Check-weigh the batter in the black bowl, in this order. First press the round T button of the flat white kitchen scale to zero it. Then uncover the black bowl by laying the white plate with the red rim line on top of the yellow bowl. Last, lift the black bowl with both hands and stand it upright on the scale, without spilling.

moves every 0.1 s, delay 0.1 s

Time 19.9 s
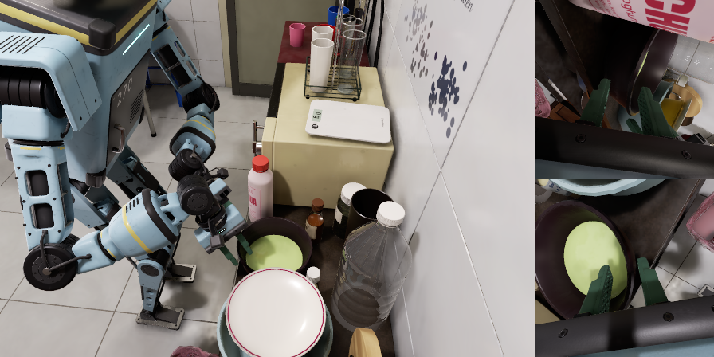C543 R482696385542590488420531449032e389663363 L482695411568553449542415468036e443664516

R507514498 L508506494
R504509499 L505504496
hold
R500501500
R500500500501500500468 L500500500500500500495
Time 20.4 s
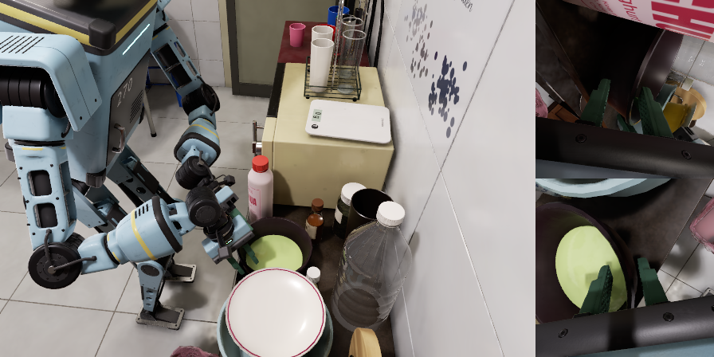C543 R485703384542590488420531449032e390664365 L486698408567553448542415468036e444662513

hold
L500500500500500500495
hold
R501498500500500500500 L500500500500500500495
hold
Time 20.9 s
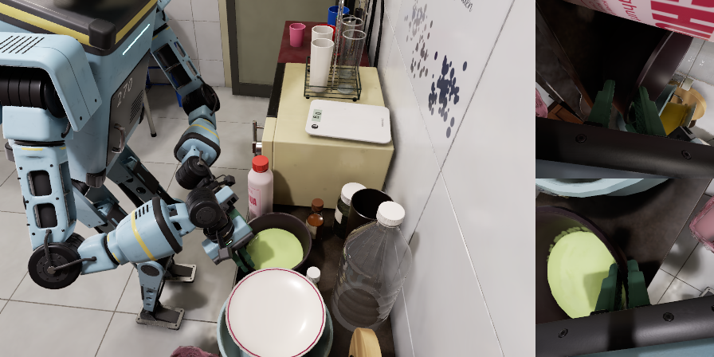C543 R485703384542590489420531449009e390664365 L486698408567553448542415468026e444662513

L499500500500500500495
hold
L499501501500500500495
hold
hold
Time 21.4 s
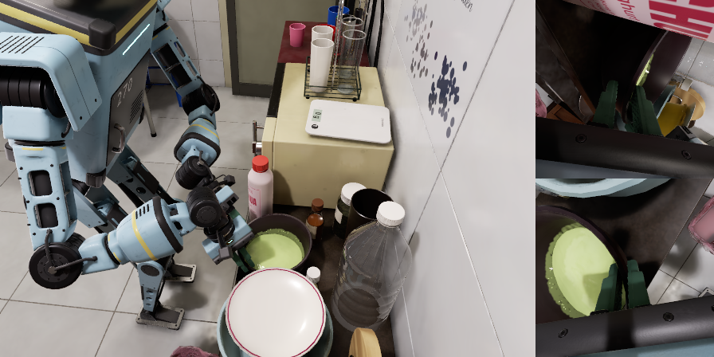C543 R485703384541590488420530448009e391664365 L486698408567553449542415468019e444662513

L499501500500501500505
hold
hold
hold
hold
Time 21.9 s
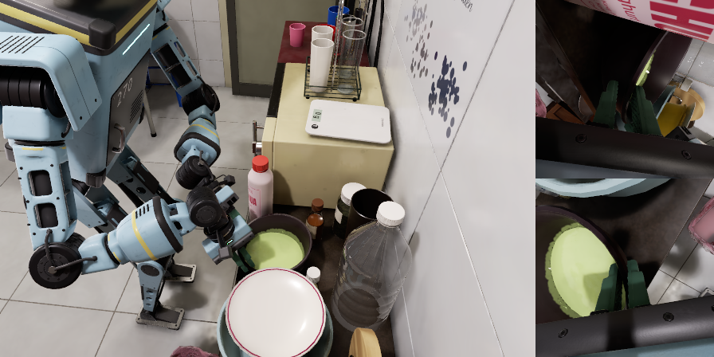C543 R485703384541590488420530448009e391664365 L486698408567553448543415468018e444662513

hold
hold
hold
hold
hold
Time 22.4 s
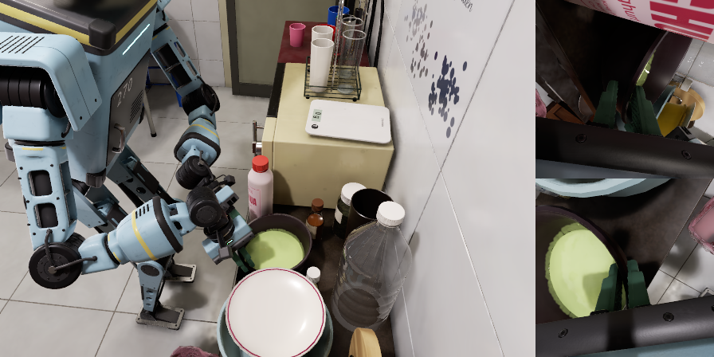C543 R485703384541590488420530448009e391664365 L486698408567553448543415468018e444662513

hold
hold
hold
hold
hold
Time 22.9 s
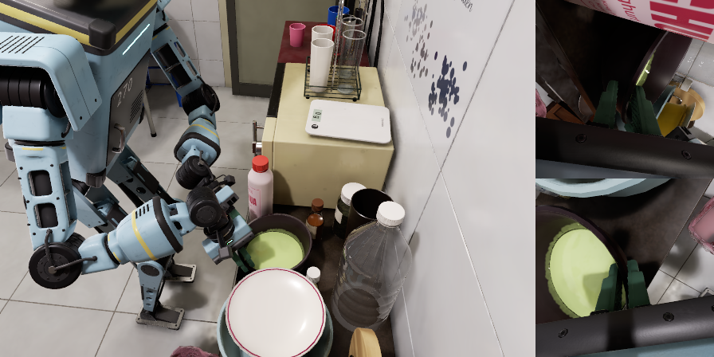C543 R485703384541590488420530448009e391664365 L486698408567553448543415468018e444662513

R501497500 L499500501
R501495500 L499497501
R500490500501500500500 L500493500
R500484500 L500487500500501500505
R500477501501500501500 L499480501500500502500
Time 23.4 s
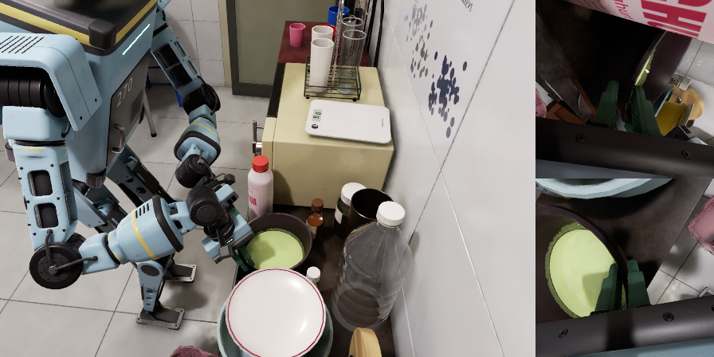C543 R485701384541590488419529449009e391664364 L486696408567553448543415468017e444662513

R499471501501500502500 L499473501500500502500
R498463500501500503500e517486483 L499467500500501503505e513491500
R498459500501500503500e522477474 L500463500500501503500
R499458500501499503500e524473473 L500460500501500503505
R498459501501499503500e523471474 L500460501501500503500
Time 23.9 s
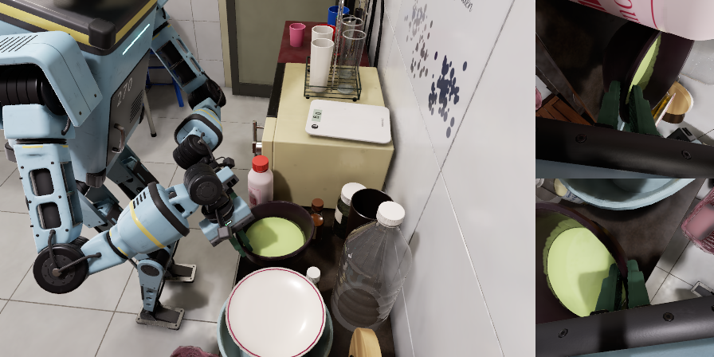C543 R484685384537592487418525449009e399658358 L485680408564556448547417468013e450659513

R498458500e522470476 L500460500500500502505
R499459500501500501500e520469478 L501460500
R499460501501499501500e519468480 L501461501500501500505
R499460501e518468483 L501461501
R501461502e518469486 L503463503500500500500
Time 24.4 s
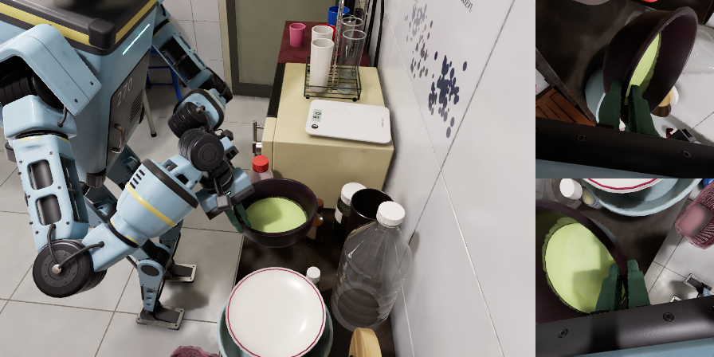C543 R484663384533594488417523449009e412641345 L485658408562559448550419468011e455652509

R503462504500498499500e519469489 L505464505500499499500
R507464507500497500500e522470493 L508465508500498499500
R510466511500497500500e524472497 L511467511501497500500
R513467514500496499500e526472501 L514468514501497499500
R515469516500495499500e526473504 L516471517500497499500
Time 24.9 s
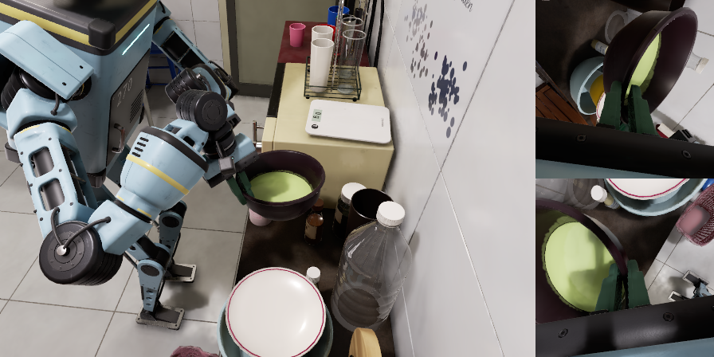C543 R488641388533594489418522448009e427622342 L488636412563560450552420469010e462644505

R517473519500494500500e526474506 L518474519500496499500
R520476521500494500500e525473507 L520478521500495499500
R523482523500493500500e524475509 L521484523500494499505
R525485524500492499500e523476512 L523487524501493499500
R526488526501492499500e522477513 L524490526501493499500
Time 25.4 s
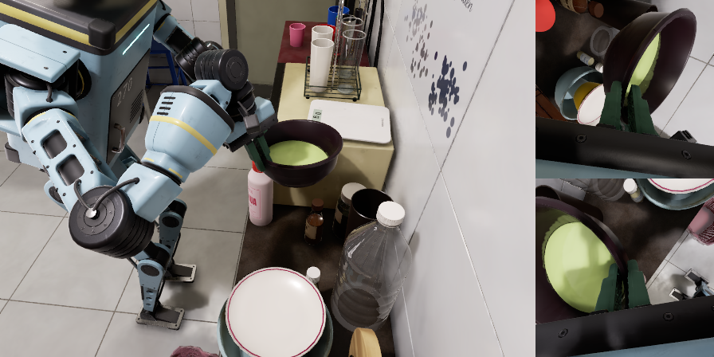C543 R498629397533594491422522441009e439610346 L496625422566559454553419474010e466640508

R527490527501492499500e521477515 L525492526500493499500
R527493527500492500500e521485519 L525495527500493500500
R528493528500491499500e521492522 L526496527501493500500
R528497528501491499500e521497524 L526500527501493499500
R528498528501492499500e520498525 L526501527501493499500
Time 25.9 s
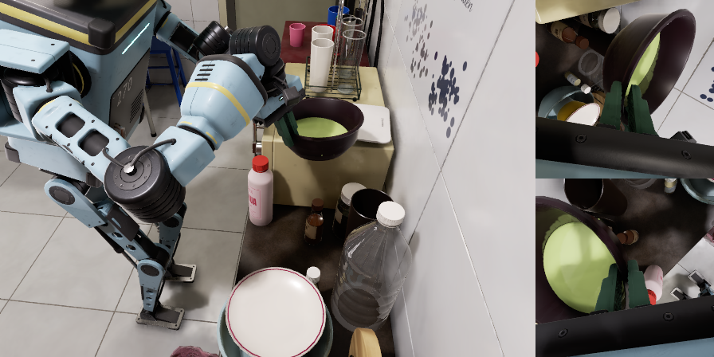C543 R513625411534594495430522432009e452601356 L508620436571559462556420480010e470638515

R529498528500492499500e519497527 L526502527501493499500
R529499529500491499500e517496528 L526503527501493500500
R529500529501491499500 L526504527501493500500
R528500529501492499500 L526504526501493500500
R527501528501492499500 L524505525501493500500
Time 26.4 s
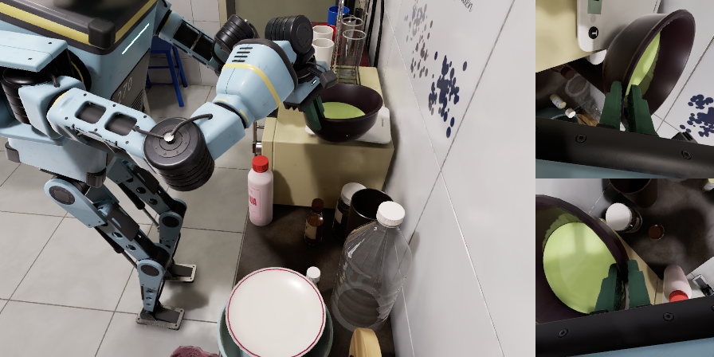C543 R529625426535594499439522424010e462598372 L522620450576559472558419487010e472638525

R525502527501493499500 L523506524501494499500
R523504524501494499500 L521508521501495499500
R520506522501494499500 L518510519501496500500
R515506518501495499500 L514510515
R511505514 L511509511501498500500
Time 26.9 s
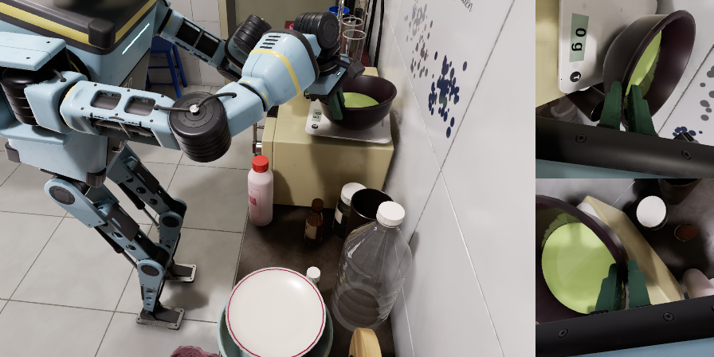C543 R542628439535594502446522418009e468597388 L533623462578559480559419494010e472639532

R506503509501497500500 L507506507
R503502506 L504504504
R501500504 L502503501
L501502500
hold
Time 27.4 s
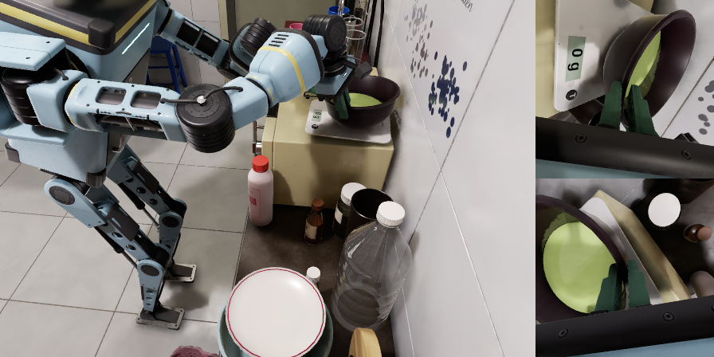C543 R546630443534594503448521417009e470597394 L536626466579559482559419495010e471640535

hold
R499499502502498500500 L500501499501500501500
R499500502503498502500 L500501499502500502500
R498501502504498503500 L500500499503501503500
R497502503505498504500 L499500500504501504500
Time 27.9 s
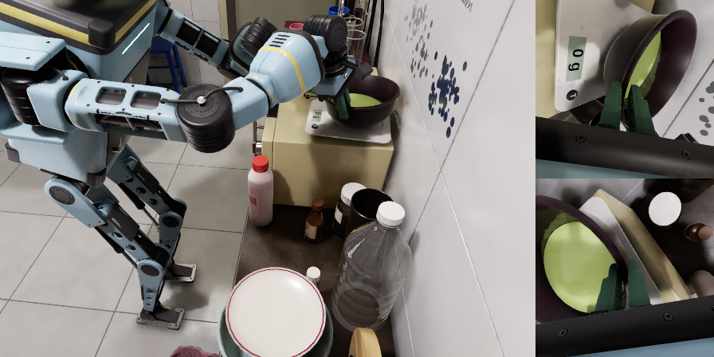C543 R546630443533594504448522417009e470597394 L536626466578560483560420494010e472639534

R497503503505498505500 L499500500505500505500
R497504503505499505500 L500500499505500505500
R497504502505499504500 L500501499504501505500
R497503503504498504500 L500501499503501504500
R500496501499499499500 L500500500500500499500
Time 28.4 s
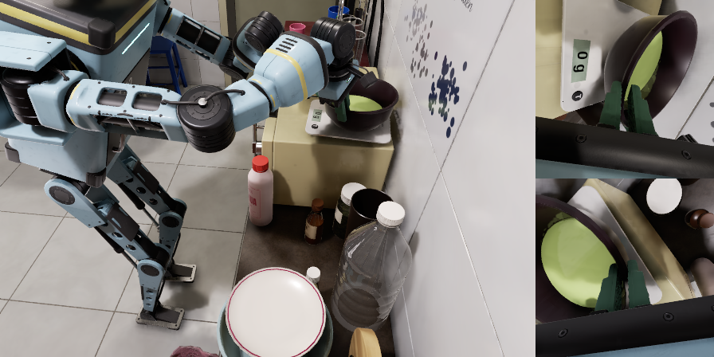C543 R545633444525596511446523419009e470598395 L535626466572568487567427488010e474635531

hold
hold
hold
hold
hold
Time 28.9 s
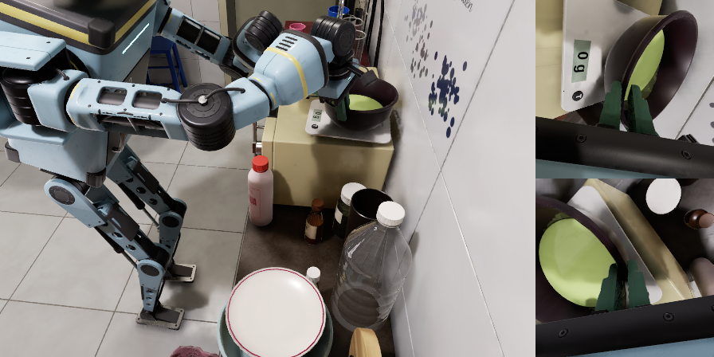C543 R545632444525596510446522419009e470597395 L536626466572568487567427489010e474635532

R499499502503498501500 L500501500501501501500
R498501502503498502500 L500502499502501502500
R499502502503498502500 L501502499503501502500
R499503502503499502500 L501503499503501502500
R498502502503499501500 L500503499
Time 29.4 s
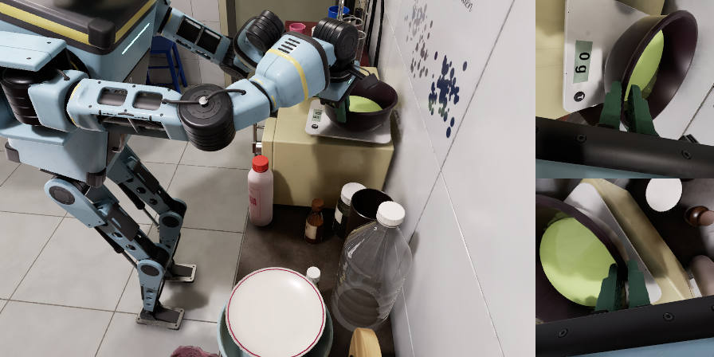C543 R545633444522597513446523419009e470598396 L536626467570570489569429487010e475634531

R498502502 L500503499501501501500
R499502502 L500504499
R500499500500500500500 L500500500500500500500
R500498501500499500500 L501500500
hold
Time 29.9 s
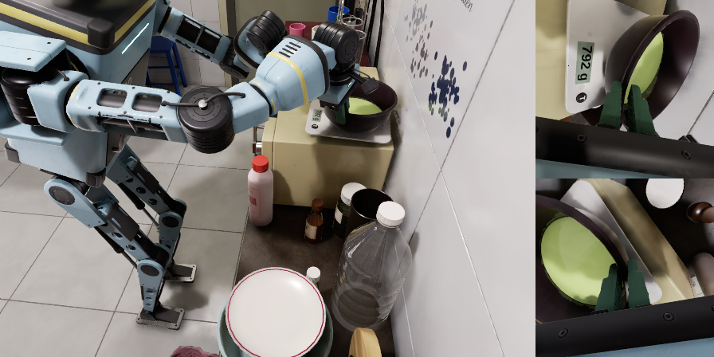C543 R544634444522597514445524420009e470599395 L535627466570571490570430486010e475634530

hold
hold
hold
R499499502501499500500 L501500500501501500500
R499499502501498500500 L501501500
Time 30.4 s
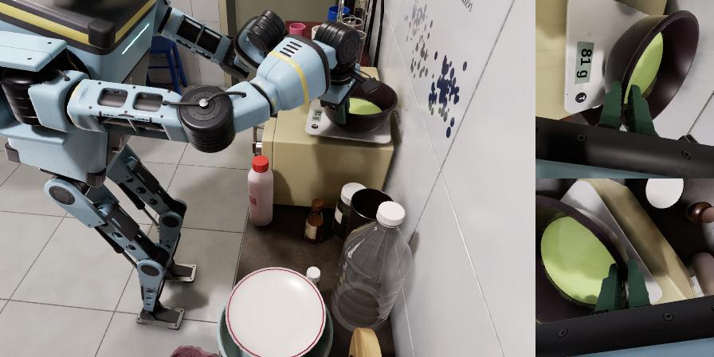C543 R545634444521597514445524420009e470599395 L535627466570571490570430486010e475634530

R499501502501498500523 L500502499500501500524
hold
hold
R500501499
R500500499 L500499500
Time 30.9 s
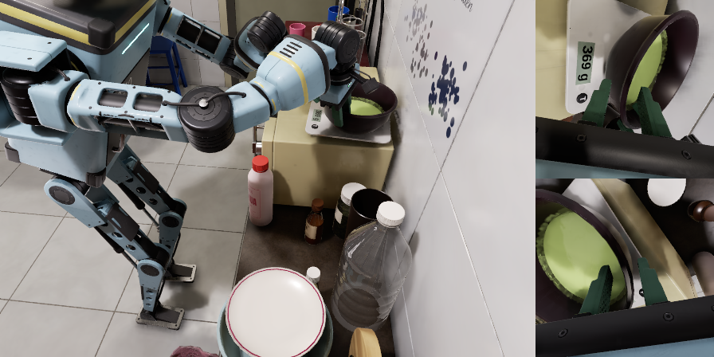C543 R544634445521597516446525419032e470599396 L535627466569571489570430486034e475634530

R499497499 L498497501
R498492498 L494493502
R496485497 L487489503
R493478495 L481485504
R488476491 L473485506
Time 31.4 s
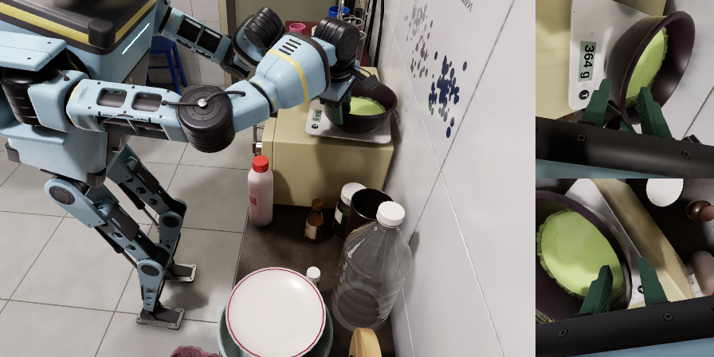C543 R543631444521596516446525419032e470597394 L533625467569571489570430485034e475634531

R483477486 L467486507e502496505
R476482480 L466490508e512477523
R471486476499500500500 L468494508e517462534
R471491476 L476498507e512468526
R474493479 L485499505e507480514
